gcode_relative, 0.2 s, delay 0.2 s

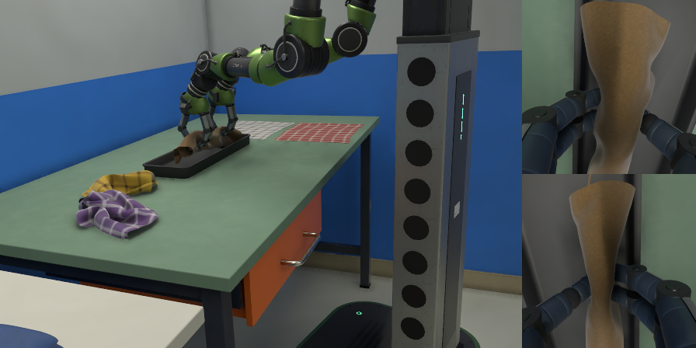R 573 0 875, 0 0 -100, -97 -25 0, 10, tips 0 -21 145, 12 7 147, -12 6 146. L 542 158 875, 0 0 -100, 97 24 0, 18, tips 0 23 145, 12 -12 148, -12 -13 147. Base. Camera -498 1246 1204, 57 -77 -28, -81 -58 -5

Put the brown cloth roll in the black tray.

T1 G91 G1 X5.8 Y1.5 Z-8.5 A0.0 B0.0 C0.0 S0.0
T2 G91 G1 X5.4 Y1.1 Z-8.2 A0.0 B0.0 C0.0 S3.5
